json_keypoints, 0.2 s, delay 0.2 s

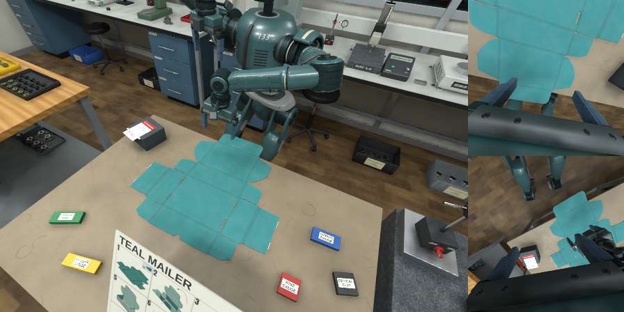R 352 -11 384, 0 0 -100, 0 100 0, 110. L 447 133 161, 2 -7 -100, 30 -95 7, 110. Base. Camera 892 603 719, -51 -45 -74, -68 73 3
{"right": {"points": [352.4, -11.1, 504.0, 352.3, -76.0, 384.0, 352.4, 54.0, 384.1]}, "left": {"points": [444.7, 141.2, 280.3, 466.6, 71.4, 165.1, 427.9, 195.1, 156.1]}, "base": [0.0, 0.0, 0.000]}

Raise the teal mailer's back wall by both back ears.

{"right": {"points": [352.3, -11.3, 504.1, 352.2, -76.1, 384.0, 352.3, 53.9, 384.2]}, "left": {"points": [444.6, 141.1, 280.4, 466.6, 71.3, 165.2, 427.8, 195.0, 156.2]}, "base": [6.0, 69.1, -0.006]}
